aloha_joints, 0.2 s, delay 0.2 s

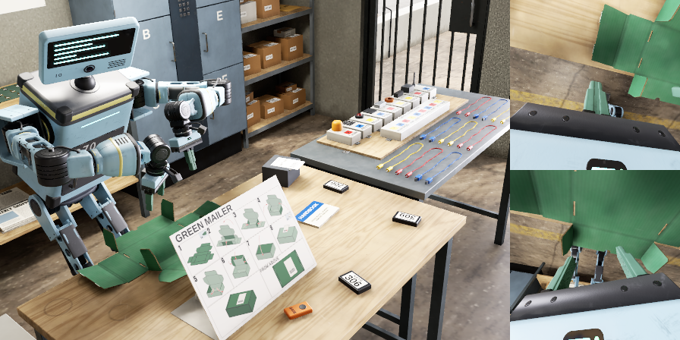R joints 119 23 -95 94 -73 87 51, 456 -61 125, -25 6 -97, 31 -94 -14, 76. L joints 112 44 -82 128 -103 93 78, 432 155 151, 23 -2 -97, -8 -100 0, 0. Torso joints 408. Base. Camera 1739 -1175 1021, -55 71 -44, 81 59 -5
[1.951, 0.764, -1.436, 2.233, -1.793, 1.622, 1.368, 0.00, 2.073, 0.395, -1.665, 1.641, -1.276, 1.519, 0.896, 0.69, 0.408, 0.000, 0.000, 0.000]

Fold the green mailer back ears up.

[1.921, 0.488, -1.517, 2.278, -1.893, 1.663, 1.678, 0.00, 2.013, 0.692, -1.626, 1.819, -1.428, 1.419, 0.214, 0.80, 0.407, 0.000, 0.000, 0.000]
